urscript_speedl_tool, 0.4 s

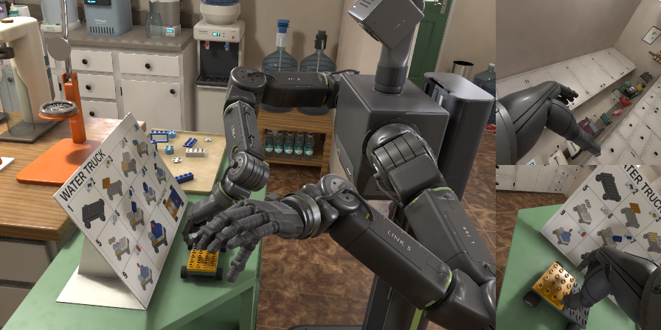R -78 611 771, 0 100 -1, -100 0 1, 33, tips 13 8 104, 13 69 105, 5 37 62, -8 34 55, -18 33 50. L -22 352 413, -64 50 -58, 37 87 34, 81, tips 13 10 103, 18 -89 104, 3 -90 105, -11 -90 102, -24 -88 86. Base. Camera 690, 2 47 88, 100 -4 0

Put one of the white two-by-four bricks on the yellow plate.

speedl(in_tool([0.000, 0.001, 0.000, 0.00, 0.00, 0.00]), a=5) # right
rq_move(172) # right
set_thumb([0.000, 0.000, 0.000]) # right
set_index([0.000, 0.000, 0.000]) # right
set_middle([0.000, 0.000, 0.000]) # right
set_ring([0.000, 0.000, 0.000]) # right
set_little([0.000, 0.000, 0.000]) # right
speedl(in_tool([0.000, 0.000, 0.001, 0.00, 0.00, 0.00]), a=5) # left
rq_move(0) # left
set_thumb([0.000, 0.000, 0.000]) # left
set_index([0.000, 0.000, 0.000]) # left
set_middle([0.000, 0.000, 0.000]) # left
set_ring([0.000, 0.000, 0.000]) # left
set_little([0.000, 0.000, 0.000]) # left
set_base([0.000, 0.000, 0.000])
